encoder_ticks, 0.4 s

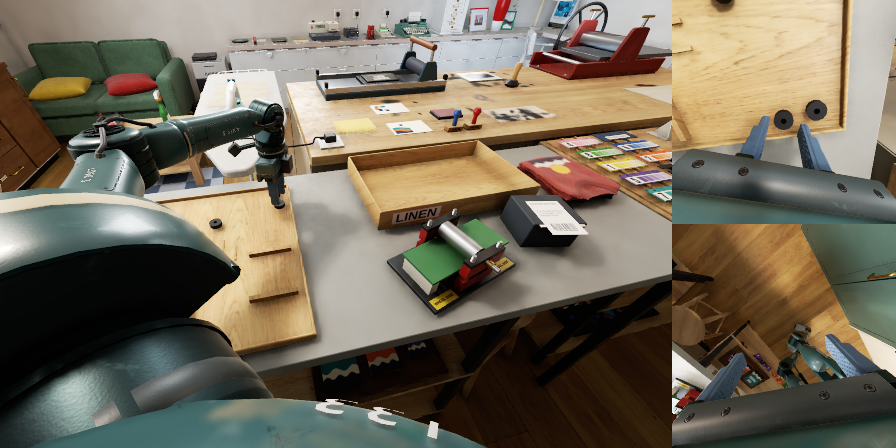R joints 128 83 -103 122 -72 109 -80, 319 -362 1094, -2 0 -100, -85 -53 2, 110. L joints 65 72 -70 67 -96 85 117, 446 570 886, -2 1 -100, 84 54 -1, 40. Torso joints 395. Base. Head 41 42. Camera 92 55 1329, 56 49 -67, 66 -75 0
3502,2993,880,3440,1229,3290,1137,110,2787,2870,1256,2815,957,3011,3380,40,395,0,0,2048,2518,2527

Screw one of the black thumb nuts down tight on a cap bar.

3502,2994,880,3440,1229,3290,1137,110,2760,2858,1250,2799,959,2976,3376,40,395,0,0,2048,2518,2527
